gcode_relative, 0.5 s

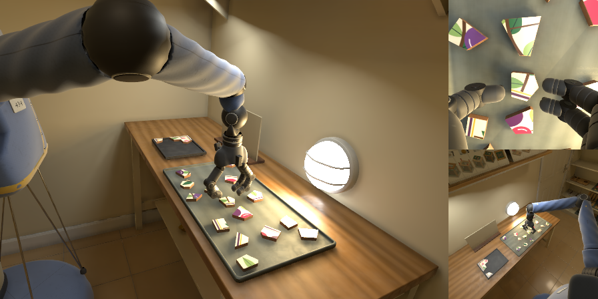R 769 -305 40, 0 -1 -100, 97 24 0, 49, tips 0 -36 159, 15 35 161, -15 35 161. Base. Camera 472 -1061 519, 32 87 -37, 95 -31 7

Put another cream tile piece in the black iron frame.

G91 G1 X1.3 Y-1.2 Z-19.9 A0.0 B0.0 C0.0 S43.8
M100 (thumb) 0.0 2.1 -0.5
M100 (index) 0.0 -1.6 -1.2
M100 (middle) 0.0 -1.7 -1.2
